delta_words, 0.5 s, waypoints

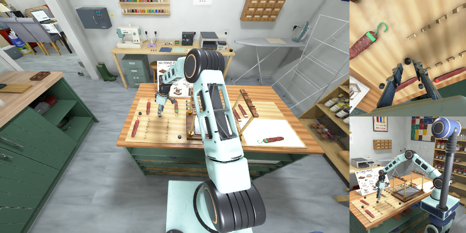R -107 647 600, -20 98 6, -29 0 -96, 36. Base. Camera 717, 0 76 65, 100 0 0

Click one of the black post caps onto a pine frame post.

R left 5 down 33 away 2 B500500500
